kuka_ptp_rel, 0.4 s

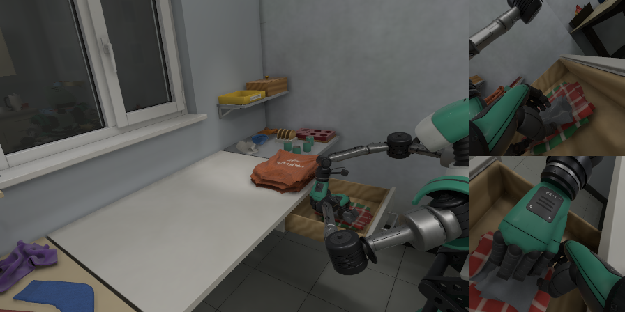R joints 114 10 -102 63 107 -74 -41, 602 1 721, -2 -44 -90, -4 90 -44, 32, tips 15 23 124, 21 71 125, 4 70 126, -13 71 122, -28 73 110. L joints 85 51 -80 107 115 -32 -56, 521 -3 719, 12 -42 -90, -8 90 -43, 32, tips 15 -23 124, 21 -70 125, 4 -70 126, -13 -70 121, -28 -73 109. Torso joints 87. Base. Camera 2 1063 1442, 71 -62 -35, -68 -73 -9

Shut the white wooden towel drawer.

R: PTP_REL {A1 2.08, A2 0.82, A3 3.66, A4 1.22, A5 1.68, A6 -1.47, A7 0.72}
R: GRIP(32.3)
L: PTP_REL {A1 8.00, A2 2.64, A3 -1.67, A4 3.30, A5 -1.65, A6 -4.13, A7 7.49}
L: GRIP(32.0)
SET_torso({t1 -1.0})
